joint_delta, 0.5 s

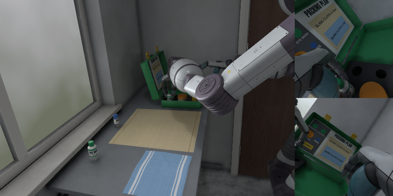R joints -20 19 28 120 48 -25 -19, 475 -494 115, 62 -5 -79, 78 -7 62, 55, tips 21 20 153, 30 96 155, 6 96 154. L joints 56 8 -68 83 32 -59 23, 657 -243 72, 1 -3 -100, -72 70 -3, 26, tips 22 -34 153, 31 -81 155, 6 -80 154. Torso joints 557. Base. Camera 355 994 560, 32 -87 -36, -95 -31 -9

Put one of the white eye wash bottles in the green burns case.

R500500500499500500500501t500500500i500500500m500500500 L493498498489494512497485t505466488i499524492m501511496
